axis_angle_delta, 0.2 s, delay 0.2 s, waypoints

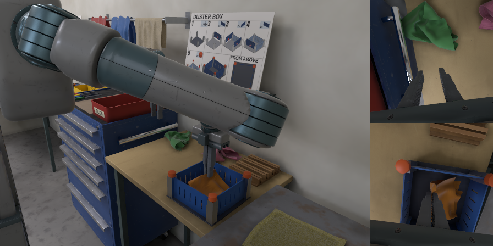R 512 -217 926, 0 0 -100, 17 -99 0, 3. L 544 210 1012, 0 0 -100, 13 -99 0, 38. Base. Camera -32 -847 1428, 54 77 -36, 82 -57 1

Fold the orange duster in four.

right position: 0.5 -2.8 4.0; rotation: 1.00 0.02 -0.01 2.0; gripper: 0.5
left position: 0.0 0.0 0.0; rotation: -0.98 0.22 -0.02 0.3
base: 0.0 0.0 0.0
